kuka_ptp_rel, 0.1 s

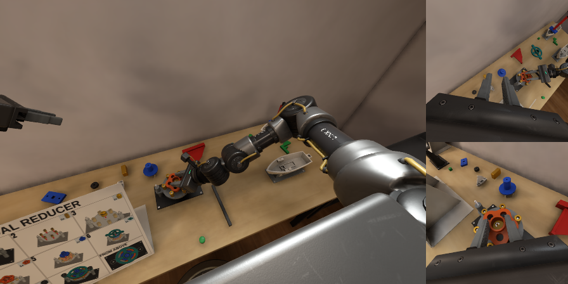R joints 72 28 -119 111 0 -36 -99, 493 -9 99, 45 63 -63, 82 -58 1, 34. L joints 95 52 -69 103 -74 6 -84, 598 252 415, 41 -49 -77, -77 -64 0, 23. Torso joints 817. Base. Camera 124 -28 711, 62 -23 -75, -35 -94 0

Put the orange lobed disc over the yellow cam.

R: GRIP(0.0)
